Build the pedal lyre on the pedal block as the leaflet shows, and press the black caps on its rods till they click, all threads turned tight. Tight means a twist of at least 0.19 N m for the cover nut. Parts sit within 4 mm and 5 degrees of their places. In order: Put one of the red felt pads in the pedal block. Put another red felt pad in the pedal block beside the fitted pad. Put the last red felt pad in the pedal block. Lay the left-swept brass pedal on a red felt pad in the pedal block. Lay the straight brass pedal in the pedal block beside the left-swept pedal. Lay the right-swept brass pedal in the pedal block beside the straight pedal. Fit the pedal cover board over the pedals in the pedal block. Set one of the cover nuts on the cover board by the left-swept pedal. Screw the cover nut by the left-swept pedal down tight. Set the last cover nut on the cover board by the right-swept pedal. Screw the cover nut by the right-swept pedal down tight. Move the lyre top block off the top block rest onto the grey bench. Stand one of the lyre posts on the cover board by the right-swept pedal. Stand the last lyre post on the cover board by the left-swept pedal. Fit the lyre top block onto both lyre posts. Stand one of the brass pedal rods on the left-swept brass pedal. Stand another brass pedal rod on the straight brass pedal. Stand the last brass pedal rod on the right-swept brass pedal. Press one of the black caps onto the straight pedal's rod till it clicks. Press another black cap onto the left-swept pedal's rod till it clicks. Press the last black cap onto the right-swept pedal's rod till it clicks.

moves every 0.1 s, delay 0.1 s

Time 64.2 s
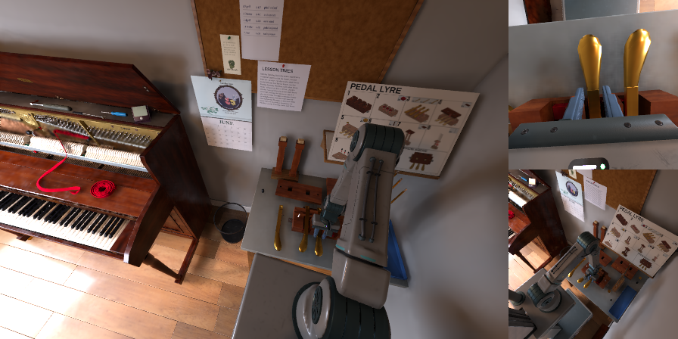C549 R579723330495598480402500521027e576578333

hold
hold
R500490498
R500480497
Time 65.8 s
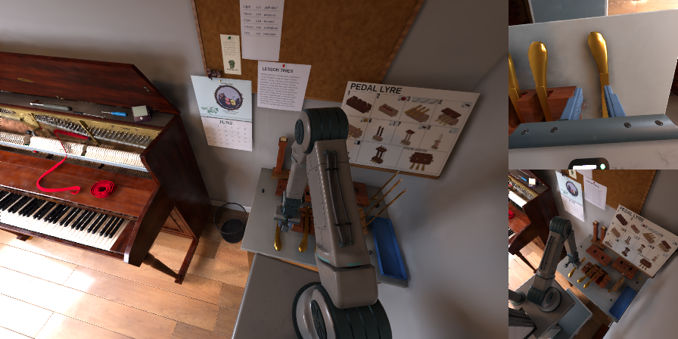C549 R534713339500600498402500521034e538566332

R491509502
hold
hold
hold
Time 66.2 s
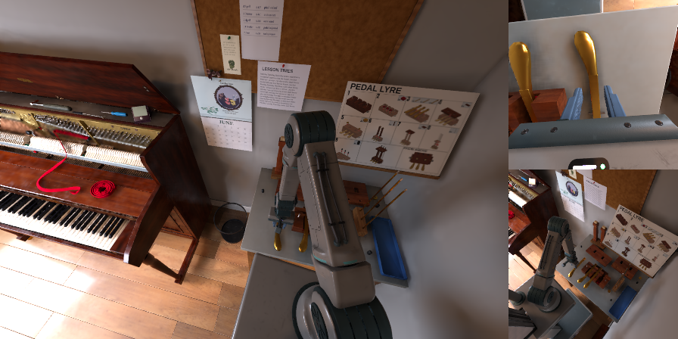C549 R530716340500600500402500521034e532569333

R500502500497500500500
R500505499494500501500
R499510497491500502500
R500513496488499503500
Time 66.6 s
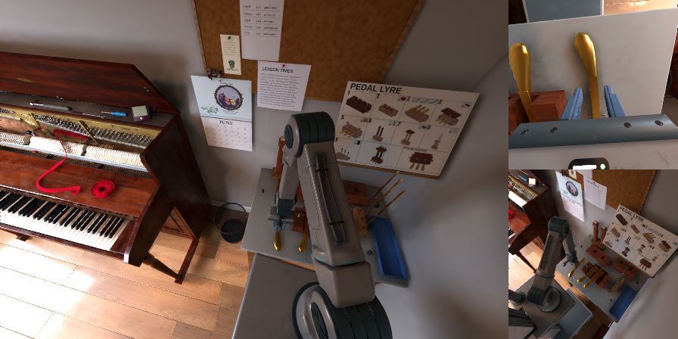C549 R530717340499600495402500521034e533570334

R499516497488499503500
R499518498491500502500
R500520498495500501500
R500520499
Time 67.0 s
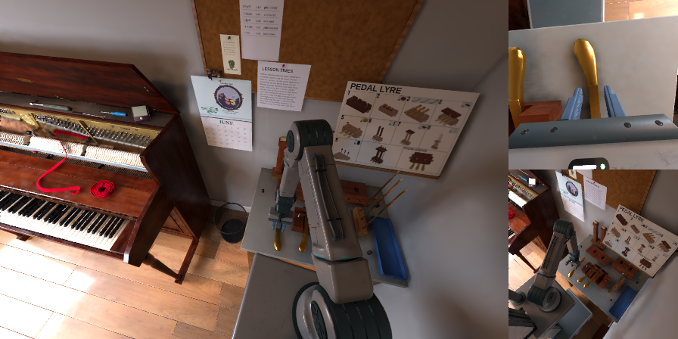C549 R529724339496598480402500521034e535578338

R500517500
R500512500
R500506500
hold
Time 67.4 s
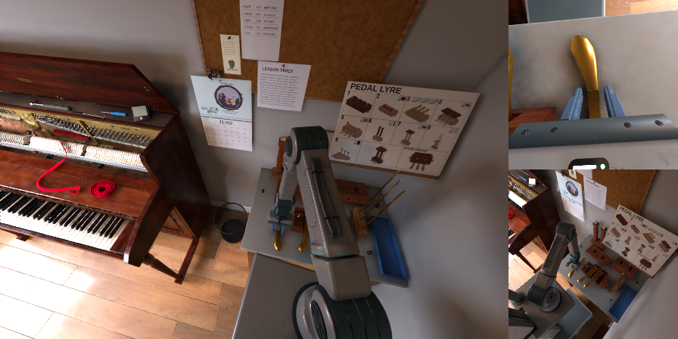C549 R529730338496598479402500520034e536585341

R500500500
hold
R500500500500500500465
hold
hold
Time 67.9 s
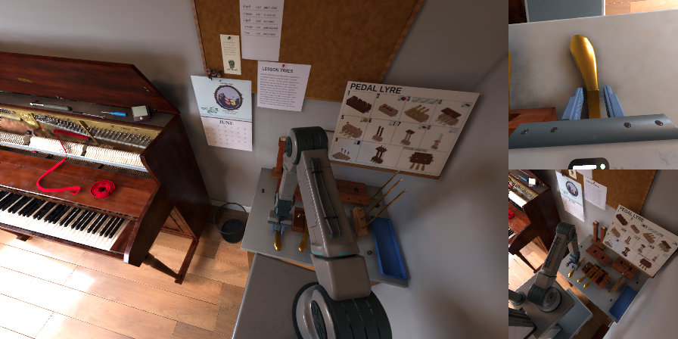C549 R529730339496598480402500520020e536585341

hold
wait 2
R500492500
R502482500
R507469499502500500500
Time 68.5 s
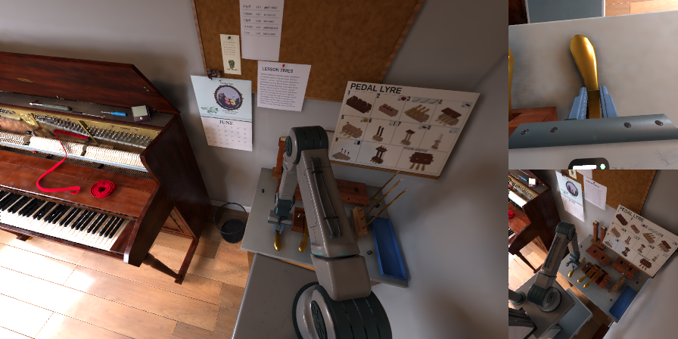C549 R529729338496598479402500520020e535584340

R515459498502499500500
R524456497503498500500
R532458496503498500500
R539465494503499500500
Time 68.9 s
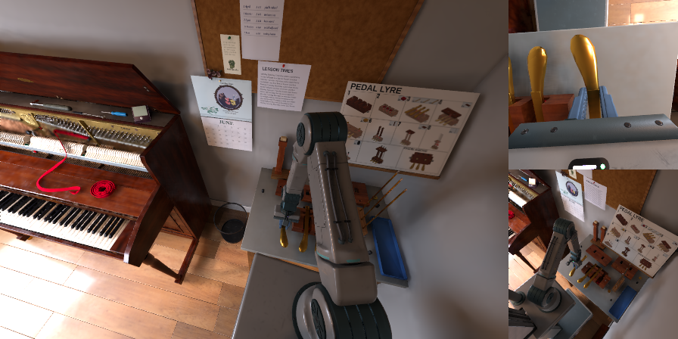C549 R536713338496598482402499518020e540570334

R544472493
R548484491501500499500
R551493490500501499500
R552501489499501500500
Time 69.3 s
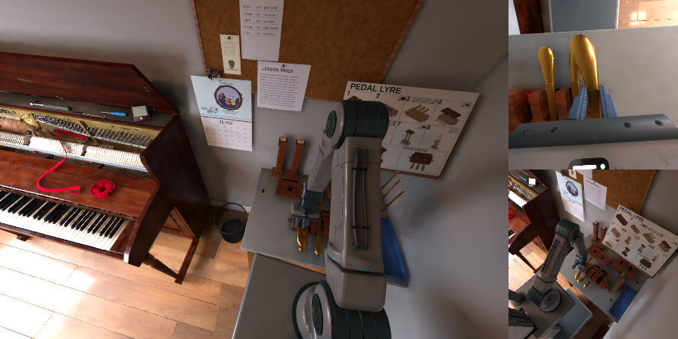C549 R555704335497599485402499518020e553559327

R552505489498502500500
R552508489498502500500
R551509490498502500500
R549510489498501500500
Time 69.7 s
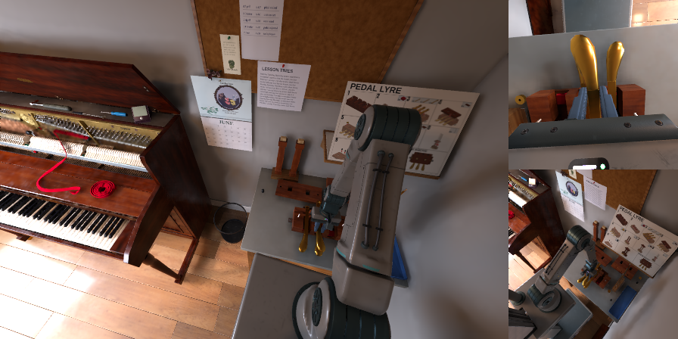C549 R579707330496598481402500521020e573563325

R545511491499501500500
R533511494
R520509496
R508505498500500499500
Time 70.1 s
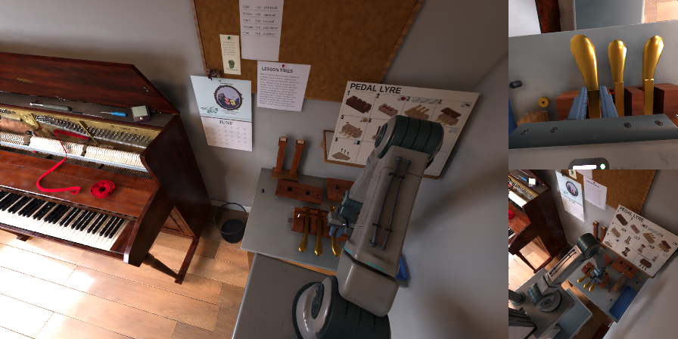C549 R592712327495598480402499521020e583567324

hold
R500499500500500500500
hold
hold
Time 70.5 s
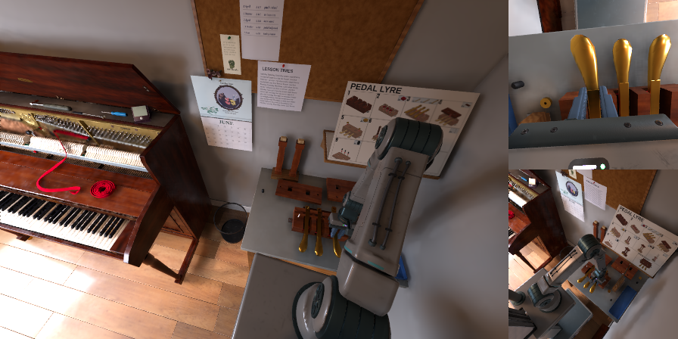C549 R594713327495598480402500522020e584569325

R500504501
R500509502
R500514501
R500515501
